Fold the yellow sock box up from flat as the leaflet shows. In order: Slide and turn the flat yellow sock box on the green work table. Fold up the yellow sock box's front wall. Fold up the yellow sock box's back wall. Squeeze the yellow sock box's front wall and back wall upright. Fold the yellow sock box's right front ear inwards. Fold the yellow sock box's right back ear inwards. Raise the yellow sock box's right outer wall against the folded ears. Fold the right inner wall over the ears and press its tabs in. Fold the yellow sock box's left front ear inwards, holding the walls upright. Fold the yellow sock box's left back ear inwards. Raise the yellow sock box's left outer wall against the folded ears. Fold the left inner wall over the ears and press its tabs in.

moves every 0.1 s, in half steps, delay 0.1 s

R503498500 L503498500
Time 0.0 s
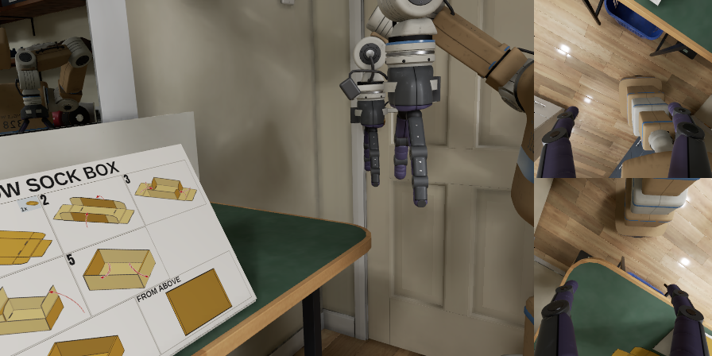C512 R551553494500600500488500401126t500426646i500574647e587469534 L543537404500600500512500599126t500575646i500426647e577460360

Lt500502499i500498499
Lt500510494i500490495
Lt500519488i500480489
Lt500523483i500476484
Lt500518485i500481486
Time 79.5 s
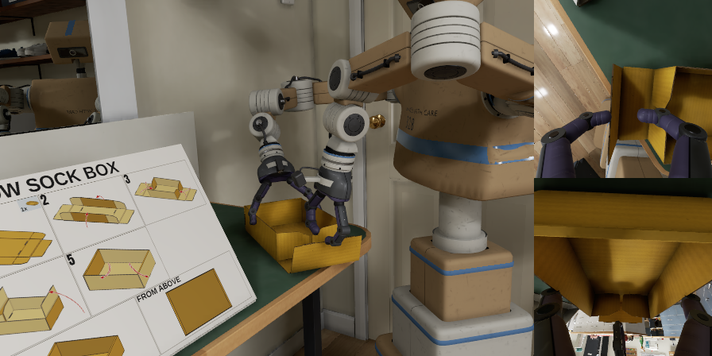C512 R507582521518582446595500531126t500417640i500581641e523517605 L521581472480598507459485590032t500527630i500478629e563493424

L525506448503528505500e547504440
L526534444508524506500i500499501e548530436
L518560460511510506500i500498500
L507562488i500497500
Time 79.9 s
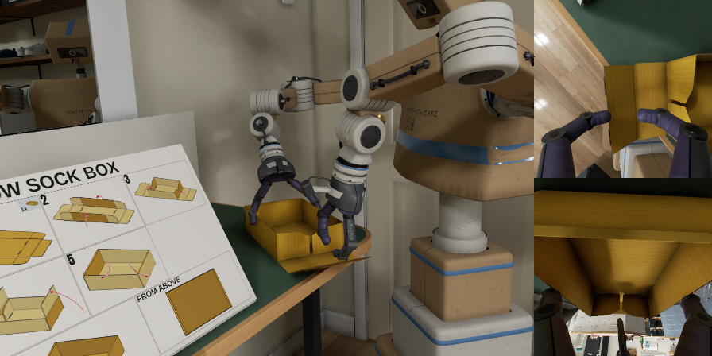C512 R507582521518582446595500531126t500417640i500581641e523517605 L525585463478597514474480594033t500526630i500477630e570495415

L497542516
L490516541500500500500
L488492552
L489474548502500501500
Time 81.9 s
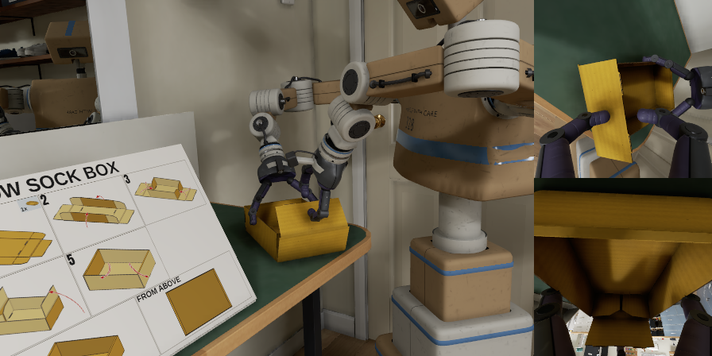C512 R507582520517582446595500531126t500417640i500581641e523517605 L518568489468579552486442580035t500526630i500475630e570500413

L541510388530506520500
L536528397518504513500
L533544408
L518558447e529518493
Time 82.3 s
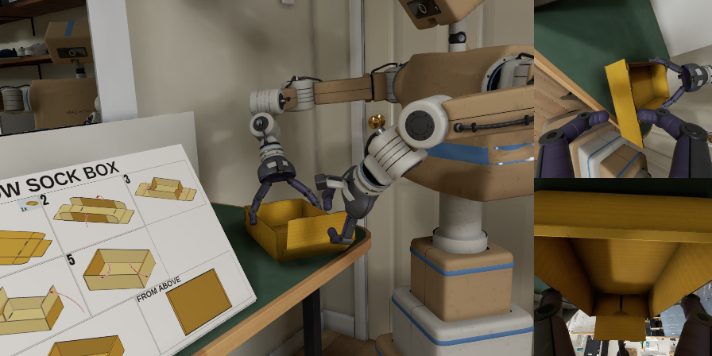C512 R507582520517582446595500531126t500417640i500581641e523517605 L526573465462565566497428569036t500526630i500474631e602513394

L506564487e490516502
L493550530e463516511
L484524557e450510516
L481494567
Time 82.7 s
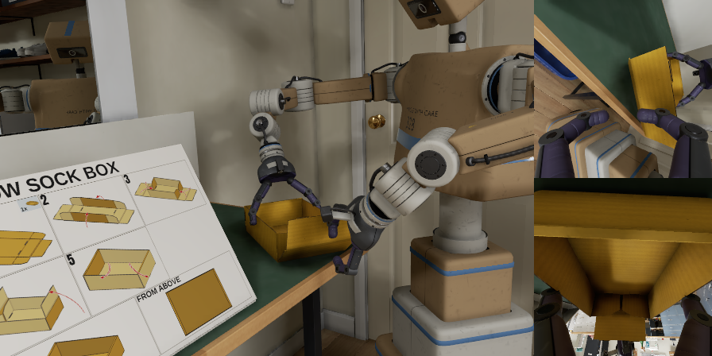C512 R507582520517582446595500531126t500417640i500581641e523517605 L525583466462565566497427569036t500526630i500474631e599515395

L481476567
L481472573
L480480571
L479492576
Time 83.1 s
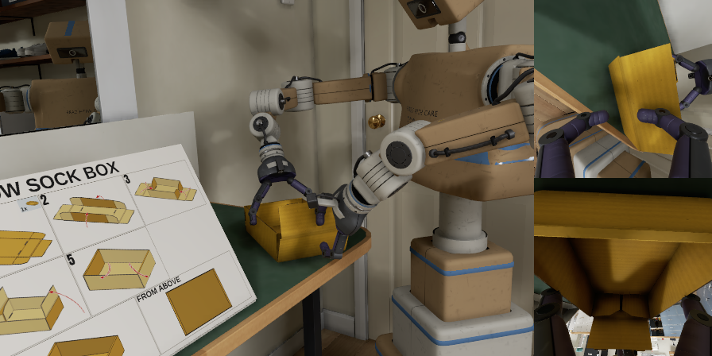C512 R507582520517582446595500531126t500417640i500581641e523517605 L521580480462565566496428569036t500526630i500474631e589515398

L481504570
L490504544
hold
Lt500501501
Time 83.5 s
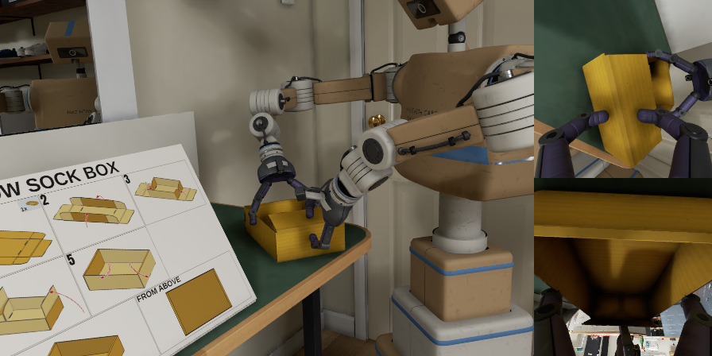C512 R507582520517582446595500531126t500417640i500581641e523517605 L517580491462565566496428569035t500526629i500474631e579516405

hold
Rt500516507i500474509
Rt500505503i500492504 L500500503496500499500
Rt500499499i500501499 L500500503494500498500
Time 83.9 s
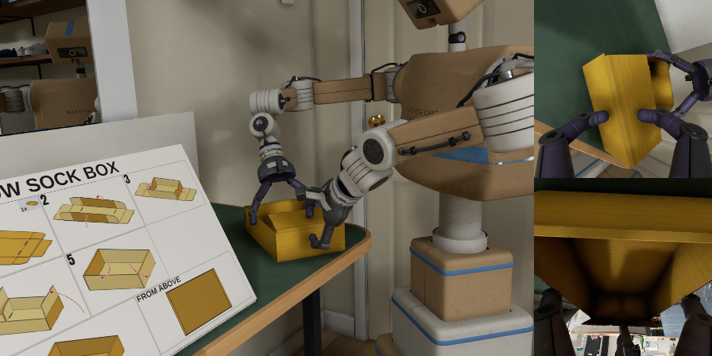C512 R507582520517582446595500531126t500416640i500581641e523517605 L517580491462565566496428569036t500527630i500474631e579516404

Rt500497498i500503498 L499502504492498494500
Ri500501499 L499502507491496492500
L499502507486496491500
L499502507483496489500
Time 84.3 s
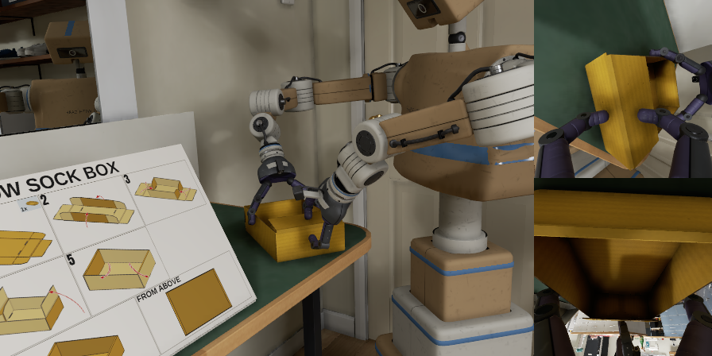C512 R507583520518582446595500531126t500413637i500585639e523517605 L517581491464570562492432573036t500527630i500474631e576514406

L498504509476496485500e453460541
L498510509469494484500
L498514509463492485500
L499518507462492486500
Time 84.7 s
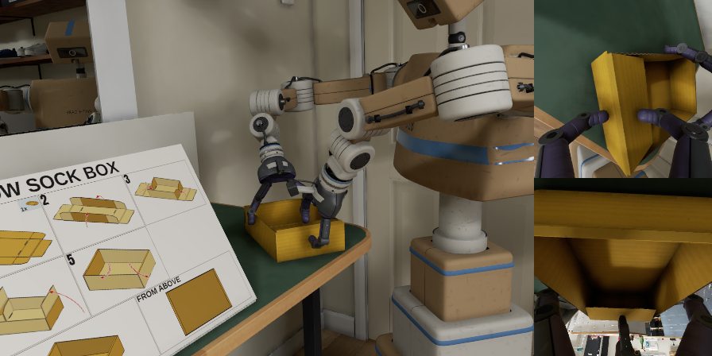C512 R507583520518582446595500531126t500412637i500585639e523517605 L516583492470583547483447583036t500527630i500474631e568507414

L498520506463494488500
L499524504463494488500
Ri500499500 L500526503462492489500
L500526503464494491500
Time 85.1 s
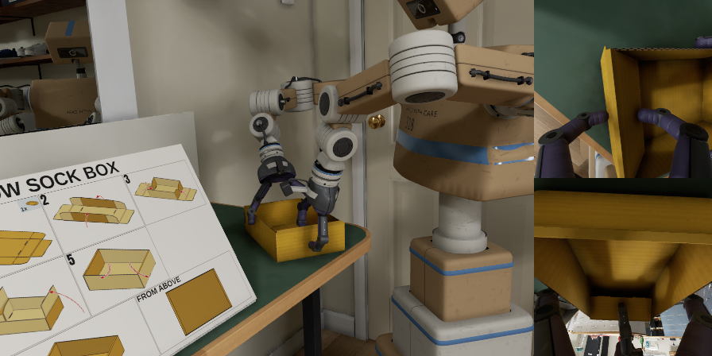C512 R507583520518582446595500531126t500413637i500584639e523517605 L516590492477596519474476594037t500527630i500474631e555500435

L500514503477496494500t500499501
L502504501t500499500
Lt500499500
Rt500501500
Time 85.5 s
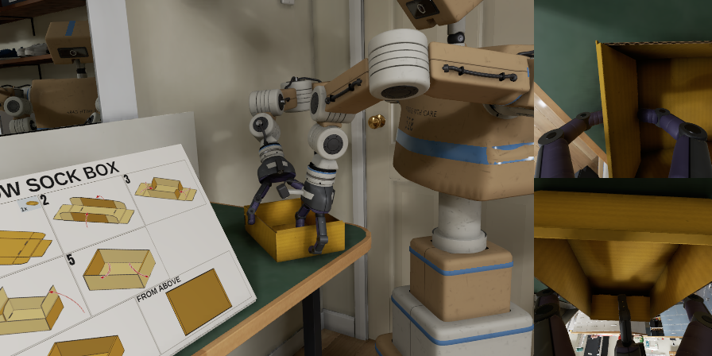C512 R507583521517582446595500531126t500412637i500584639e523517605 L516592492480598508472486595036t500527631i500474631e552500443

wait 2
L504498498i500505500
L504498498498500499500
Ri500500501 L504500495i500502500
L504500495497500500500t500494497i500508496
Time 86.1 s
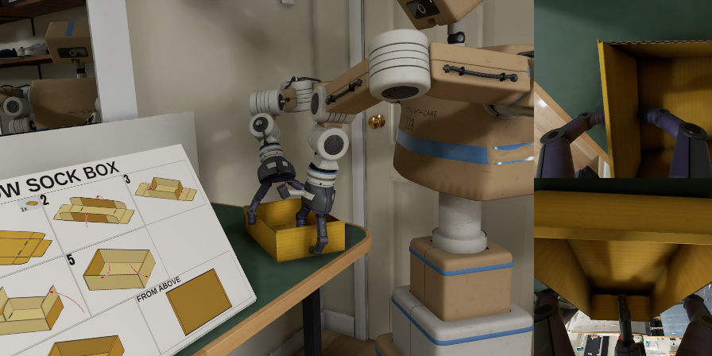C512 R507583521518582446595500531126t500413637i500584639e523517605 L516592492480598508472487595034t500527631i500476631e552500443

L505500494497500500500t500487494i500517491
L504498493497498500500t500484492i500523487
L502498494497498500500i500517491
Ri500498501 L503498497497500500500t500489496i500514495
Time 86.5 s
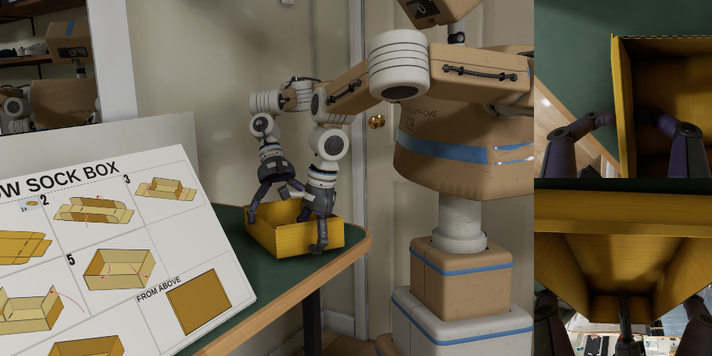C512 R507582521517582446595500531126t500412636i500586639e523517606 L516593490480598505471489595009t500515626i500490624e552500443

Ri500497501 L504496498498500499500t500491498i500512498
L503496497498500499500t500491497i500512497
Rt500502501i500497501 L503498497t500489495i500515494
L503498497497500500500t500486493i500516492
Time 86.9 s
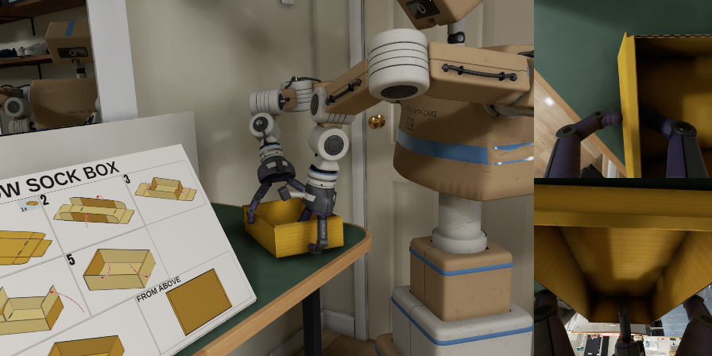C512 R507583521517582446595500531126t500412636i500584639e523517606 L516593489481598504471491595003t500512628i500493627e551500444

Li500517491
Lt500485491i500518489
Rt500497499i500502500 L504498498i500520488
Rt500500501i500497502 Lt500485490
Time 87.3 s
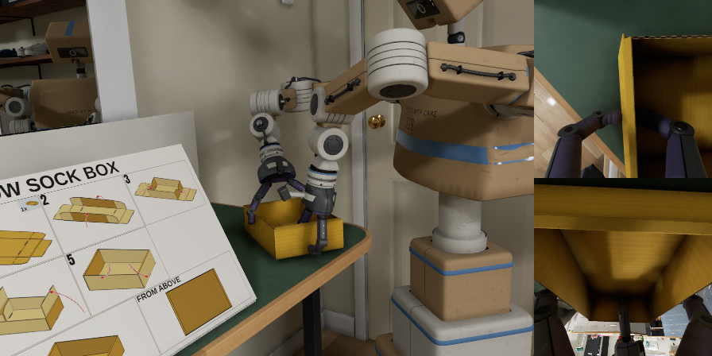C512 R507583520517582446595500531126t500413637i500584639e523517605 L516593489481598502471492595002t500511629i500492629e551499444

Rt500500501i500497502
Rt500502501i500496502
Rt500501501i500499501 Lt500489492i500516490
R502496501t500501500 L503500500t500496497i500506497
R502492501t500498499i500501499 L503502500t500501500i500499500
R503482500t500496497i500503497
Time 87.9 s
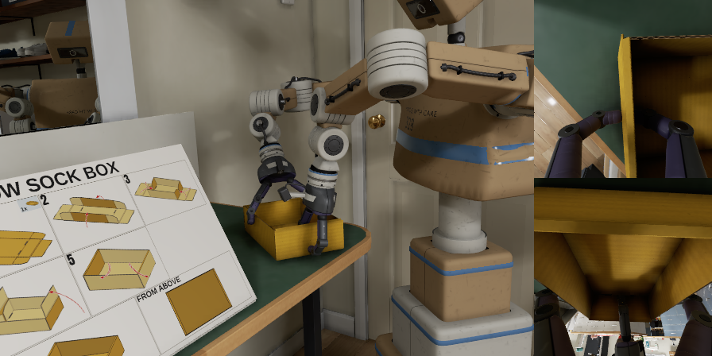C512 R507582521517582446595500531126t500412637i500584640e523517605 L517593489481598502471492595002t500511630i500492629e551500444

R504470498t500494495i500506496
R508452491t500496497i500508496
R508444484t500497498i500507496
R509458486i500505497 Lt500499499i500502499
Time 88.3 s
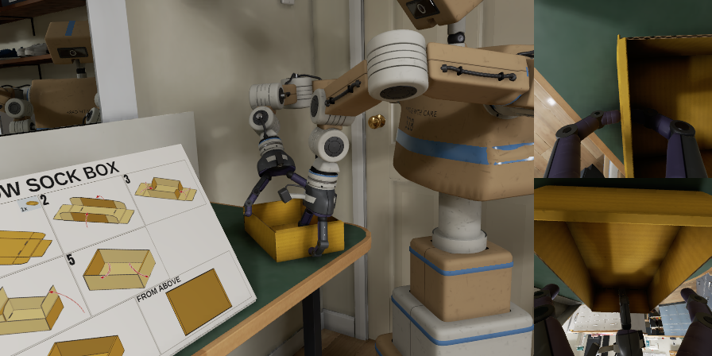C512 R508575519517582446595500531126t500406632i500591635e523512605 L517593489481598503471492595005t500512631i500490630e551500444

Ri500503498
Ri500502499 L502498501
hold
Lt500498499i500502499
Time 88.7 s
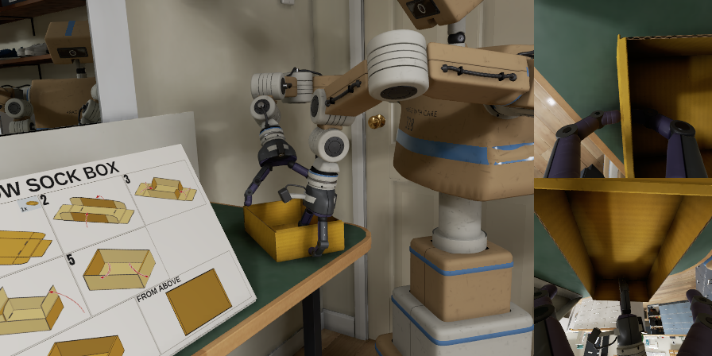C512 R508572518517582446595500531126t500405632i500595633e523511604 L517594489481598503471492595005t500512630i500491630e551500444

Rt500503502i500497502
Rt500509507i500491507 Li500503499
Rt500516512i500484511
Rt500518511i500482511
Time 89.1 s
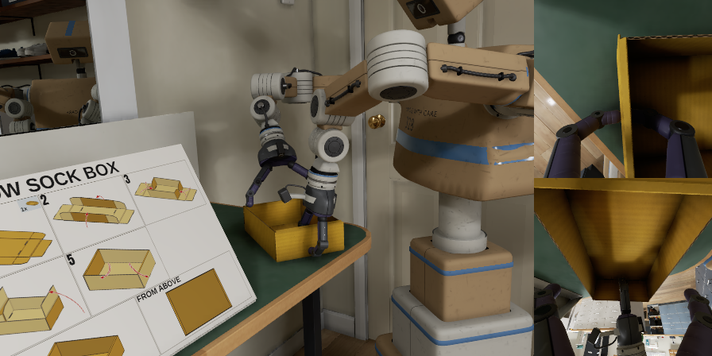C512 R508572518518582446595500531126t500414639i500587639e523511604 L517594489481598503471492595004t500512630i500491629e551500444

Rt500512507
Lt500498498
hold
hold
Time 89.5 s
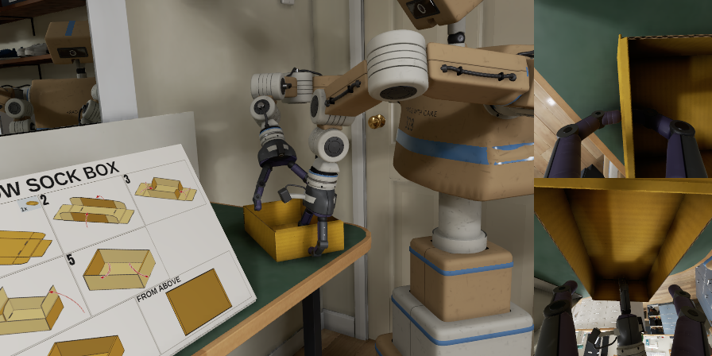C512 R508572518518582446595500531126t500426646i500575646e523511604 L517594489481598503471492595004t500512630i500491629e551500444

R508496481487500497500t500505500i500493500 L502498501
R513496459474500491500t500512500i500487500 L502498504500498500500
R517498449468500489500t500512500i500488500
R515498450468500489500t500510500i500495500 Lt500498499
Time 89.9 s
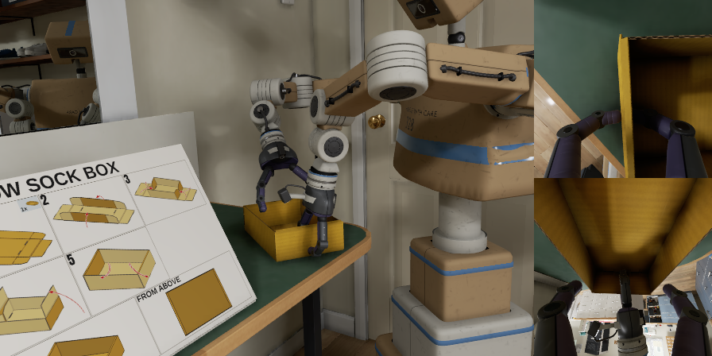C512 R510572511521573435595500531110t500436646i500563647e523517605 L517594489481598503470492595004t500512630i500492629e551500444

R518498450466500490500t500504500i500499500
R519498449466500490500t500501502i500487502
R518502447469500490500t500497500i500496500
R519506446471500491500t500501499 Li500503499
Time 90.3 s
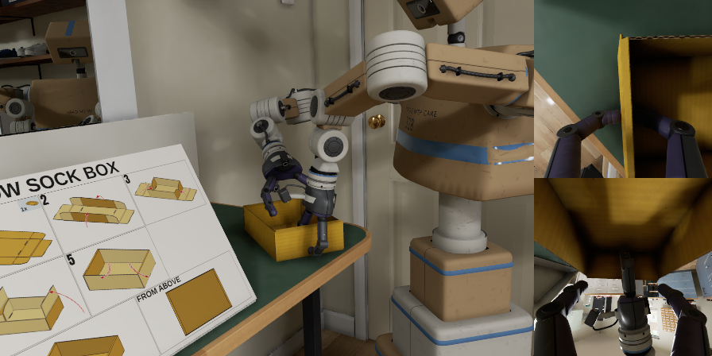C512 R513572501526557422595500531099t500440647i500556648e524525604 L517594489481598503470492595004t500512630i500492629e551500444

R519510449474500491500t500508500i500490500 Lt500497499
R517510457480502493500t500519501i500473500
R512512476487502497500t500499500i500504500
R506514492t500493499 L502496501
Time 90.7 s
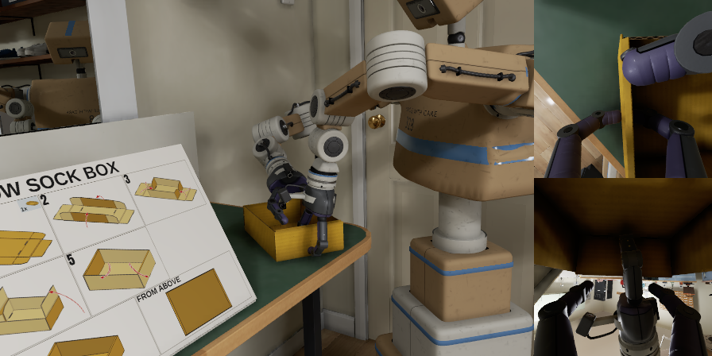C512 R516574491528541413595500531074t500451648i500541648e527536600 L517594489481598503470492595003t500511630i500492630e551500444

R503516503
R502514504
R502514504
R502516504503500500500i500502499 Lt500498498
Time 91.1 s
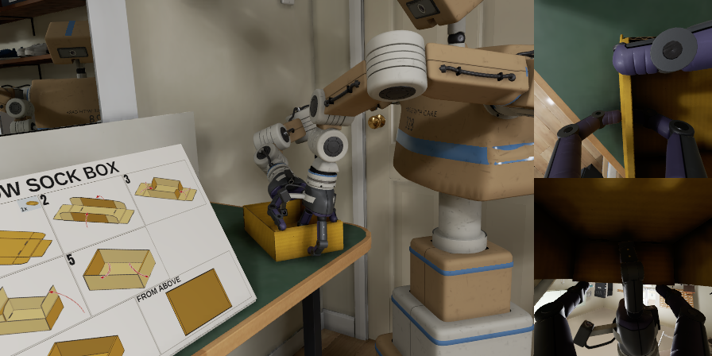C512 R516576491528540413595501531098t500443646i500557647e527538599 L516594489481598503470492595003t500511630i500492630e551500445

R501520506t500498499i500502499 L503498500i500502499
R502524507i500502499 L503500500
R501524508
R501524508t500498500i500502500 L503500500
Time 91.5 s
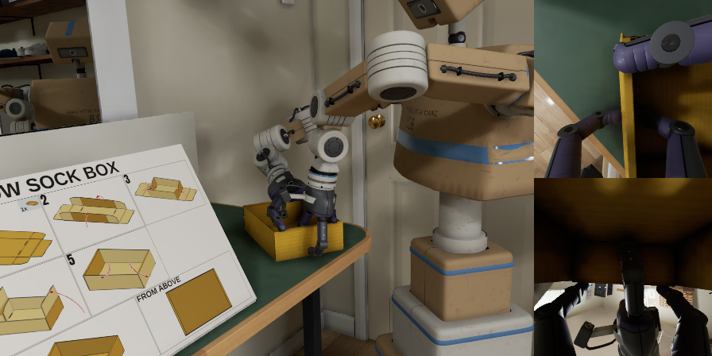C512 R516577491529539412595500531098t500442646i500557646e527538599 L517594489481598503470492595003t500512630i500492629e551501445

L501500498
L500502500
hold
R502520507t500497500i500503500 L503500500i500501500
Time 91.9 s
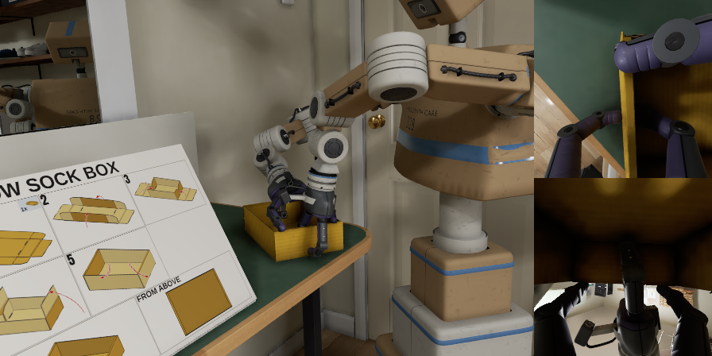C512 R516577491529539412595500531099t500442646i500557646e527538599 L517594489481598503470492595003t500512630i500492629e551501445

R503508505 L503500500
R503496503
R504494501
hold
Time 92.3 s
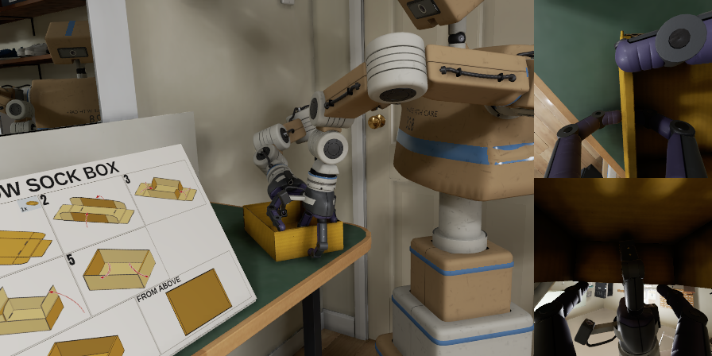C512 R516577491528540413595500531100t500442646i500558647e527538599 L516595489481598503470492595003t500511629i500492629e551501445

Li500501500
hold
hold
R502484501507500504500t500495500i500505500 L503498500t500502500i500497500
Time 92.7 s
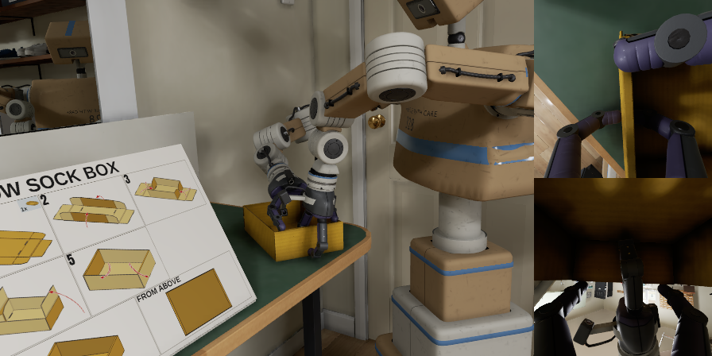C512 R516576491528541413595500531102t500441646i500559647e527537599 L516595489481598503470492595003t500511629i500492629e551501445

R499468507515500504500t500491500i500508500 L503496500t500516500i500482501
R489458538519500505500t500493500i500505500 L503492500t500526504i500465508
R480460574520500507500t500499500i500501500 L506484499t500525508i500472509
R473462595520500507500t500502500 L509466502t500512506i500485506
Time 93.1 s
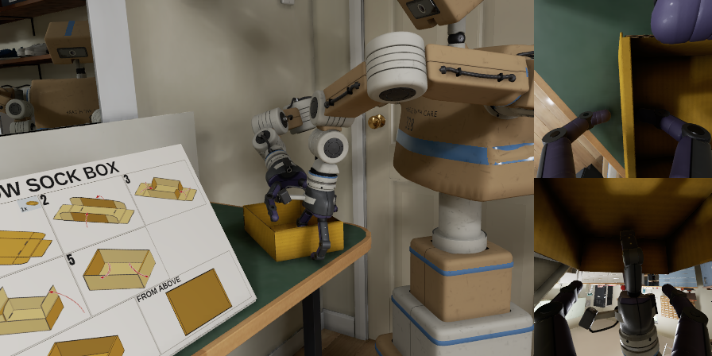C512 R514570499526552419595500531116t500433646i500565647e525529604 L517593489481598503470492595051t500535634i500468635e551500444

R472462599520500507500e491432555 L511452499i500491504
R475462599522498508500t500501500i500499500e497432550 L514432499t500499501i500498501
R478462599522498508500t500501500 L518420494503500500500t500499501i500501501
R485464599522498505500 L517414483507500501500i500502500
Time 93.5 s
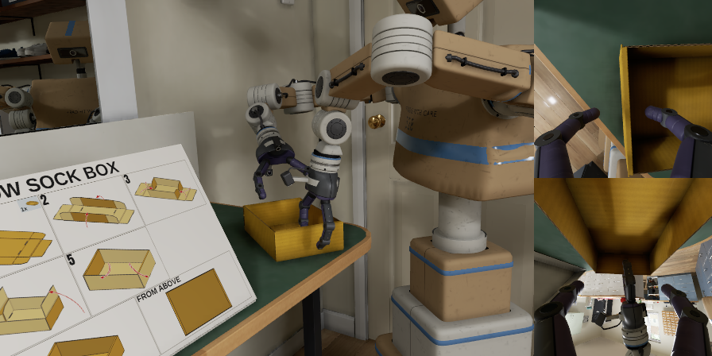C512 R508563519523565427595501531112t500435646i500564647e524516616 L519581489481598503470491595061t500538637i500460639e554492441

R491464599522498505500 L516418469510502503500
R493464599520498507500 L523426460515504504500t500501501e552464429
R492464600520500507500 L534430453515504504500
R491464602523500506500 L542434449515502504500
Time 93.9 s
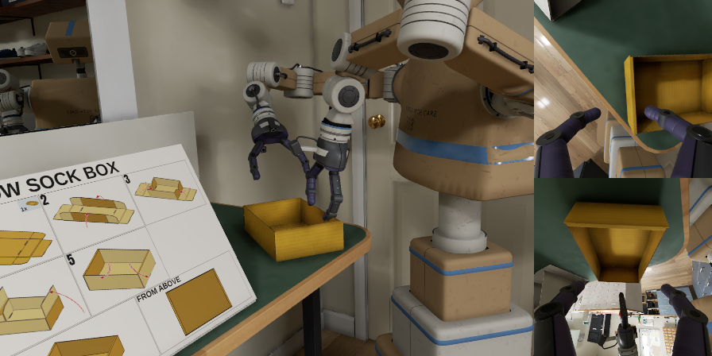C512 R505557538520574436595501531112t500436646i500564647e526509624 L523567482478597511472483595060t500538638i500462639e561485431

R493466596522498505500e519438527 L542442452515502504500
R497476560513498503500e514454512 L530466470
Re506476499
hold
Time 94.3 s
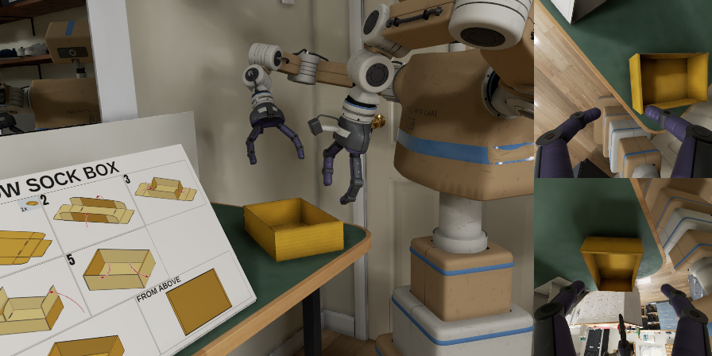C512 R504552554518582445595500531112t500436646i500564647e531497631 L529557475475595519474474593060t500539638i500462639e575483416

L500498500
R504500493t500504500i500496500 L500500503t500498497i500506492
R509510461494500498500t500507502i500489502 L485518521494500498500t500488492i500512492
R512522427485500496500t500503500i500497500 L465538541490498497500i500511493
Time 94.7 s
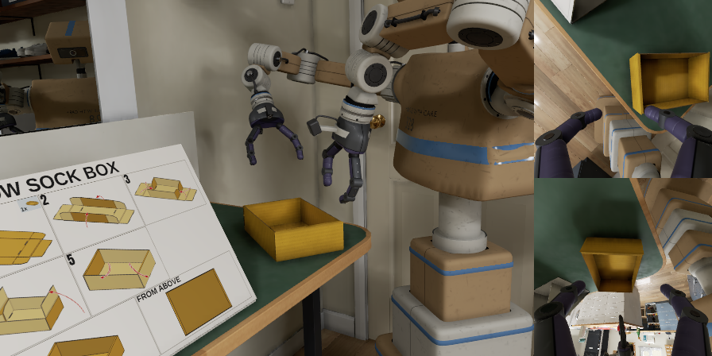C512 R503553552518582445595500531107t500438646i500562647e530497631 L529558475476595519474475593054t500537637i500466635e574483417

R512530411480500493500t500507501i500488501 L458552551485496496500i500510498
R513528407480500493500t500499499i500503499 L463556550485496496500i500513499
R514528405480500493500i500504499 L479564545485498496500t500498499i500512500
R515528403478500495500t500496499 L489572535487498497500t500497500i500512500
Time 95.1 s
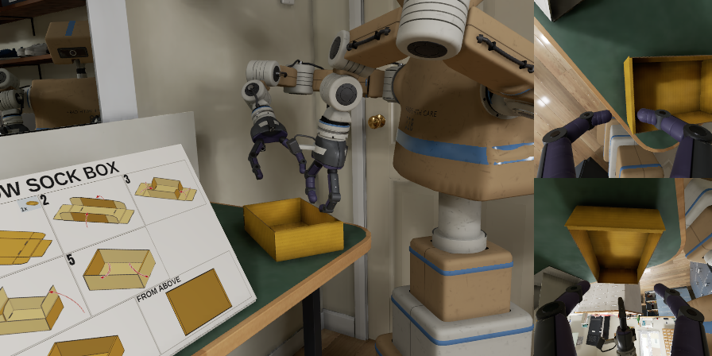C512 R506559533522573435595499532097t500442647i500556647e526505624 L520570485480598508471486595030t500527630i500480631e561485432

R517528405478502495500 L492576519490498499500t500495500i500505500
R520530404478502495500 L488576508t500487500i500504500
R524534405480502493500 L489568501
R530534408478502495500 L490556499t500500499i500503499
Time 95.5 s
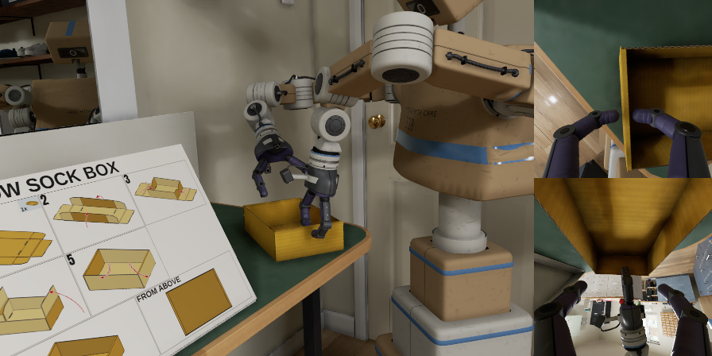C512 R509566511526560424595499532104t500439646i500560647e524519611 L518587489482598502470492595010t500515630i500488631e552496443

R533534410477502494500 L494540501t500498497i500511494
R530530421475502492500 L499522502t500497500i500501500
R525526432475500492500 L502508501
R518520450478500495500 L502502501t500499500i500501500
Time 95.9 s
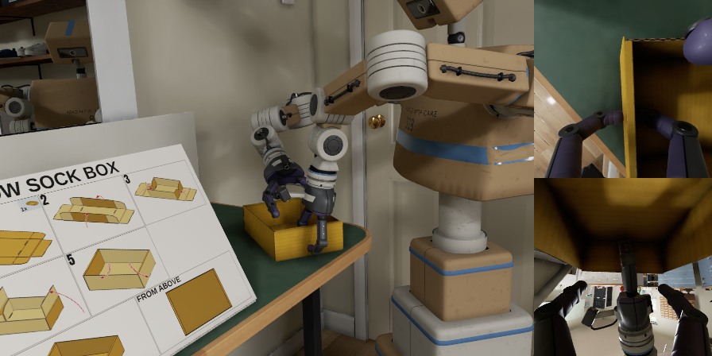C512 R515572494529546416595499532104t500439646i500560647e525531602 L516593489481598503470492595005t500513630i500492630e551500444

R512510473 Lt500498497i500509495
Lt500497497
Lt500497498i500505497
Lt500497499i500504499
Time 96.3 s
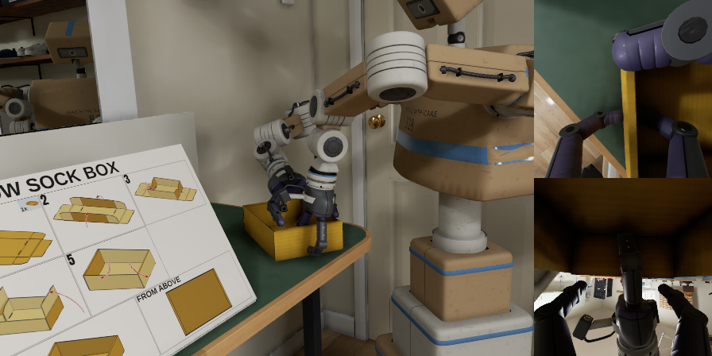C512 R516574491529541413595500532104t500439646i500560647e526534600 L516594489481598503470492595003t500514628i500494629e551500444

R502498501t500503500i500499500 Lt500498500i500503500
R502504504500502500500t500502500i500498500 L502496504i500502500
R501512506 L501496506t500499500i500501500
R499516507
R501514506 L503498503500502500500i500501500
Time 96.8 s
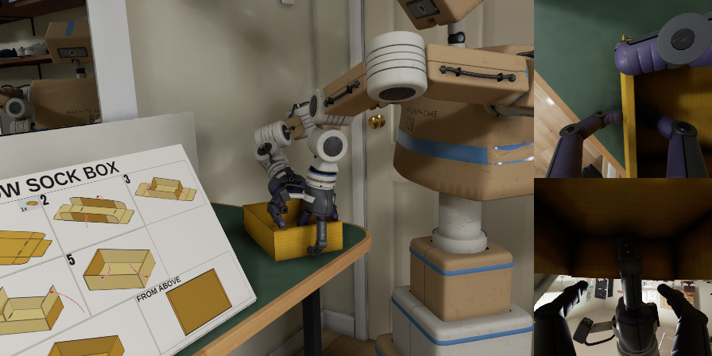C512 R516576491528541413595500531100t500441646i500558646e527536600 L516593489481598503470492595004t500514629i500494630e551500445

R502514504 Lt500500501
R501518506
R502522507 L502498501i500501500
R502526507 Lt500500499i500500499
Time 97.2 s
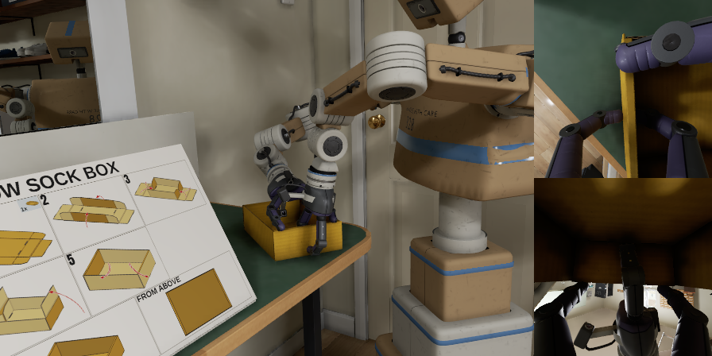C512 R516577492528540413595501531101t500442646i500559646e527536600 L516593490481598503471492595004t500514631i500493630e551500445

hold
Li500500499
hold
Li500501500
Ri500498501 Lt500499500
Li500502500
hold
Li500499500
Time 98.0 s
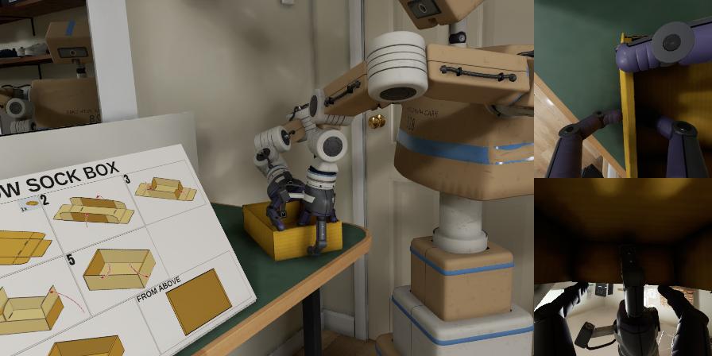C512 R516577492528539412595500531101t500442646i500559646e527537600 L516594490481598503471492595005t500514630i500493630e551501445

Ri500497501 Li500496500
Rt500499500 Li500494500
hold
hold
hold
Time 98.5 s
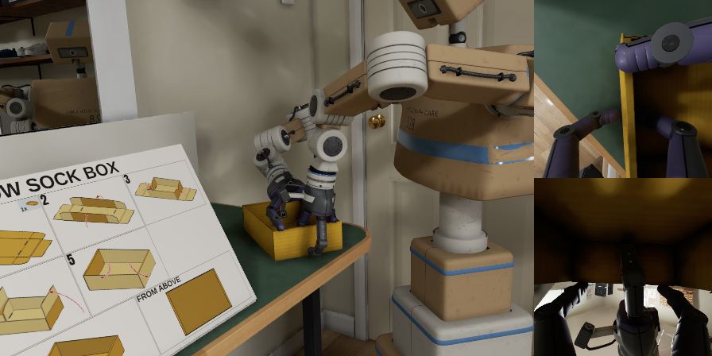C512 R516577492528539412595500531101t500442646i500559646e527537600 L516593490481598503471492595010t500514630i500487630e551501445

hold
Rt500499501
Lt500499500
Ri500497501 Lt500497499i500504499
Lt500493497i500509496
Rt500499500i500496501 L501498498t500491494i500513492
Lt500492495i500510494
Lt500495497i500505498
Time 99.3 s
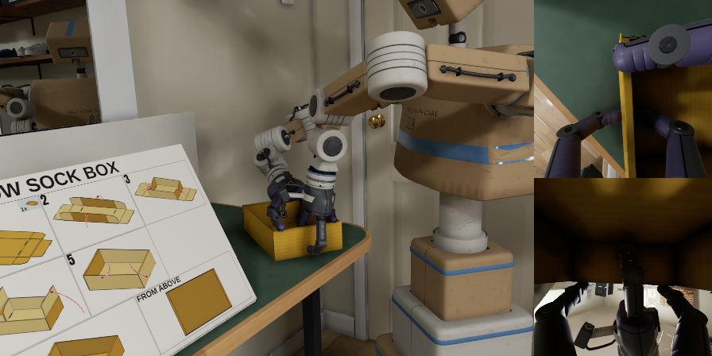C512 R516577492528539412595500531100t500441647i500558647e527537600 L516594490481598503471492595002t500511629i500492628e551501445

L503500497t500496499i500502500
Rt500499499 L503502497
L503504497t500497499i500501500
L503506497t500498499
Li500500501
R503510503
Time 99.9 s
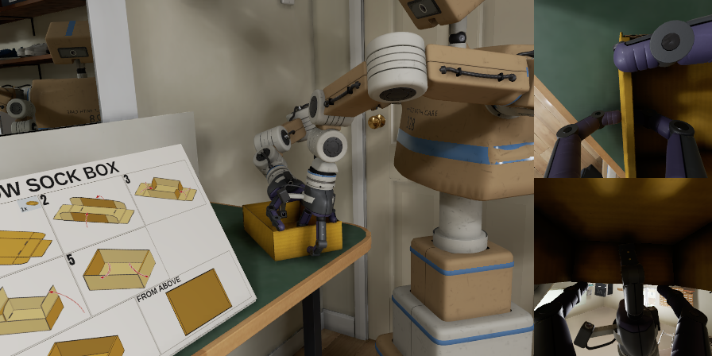C512 R516577492529539412595500531101t500441646i500558647e527537600 L516594490481598503471492595003t500511629i500492629e551501445

R504498501
R503496500
hold
Lt500499500i500500499
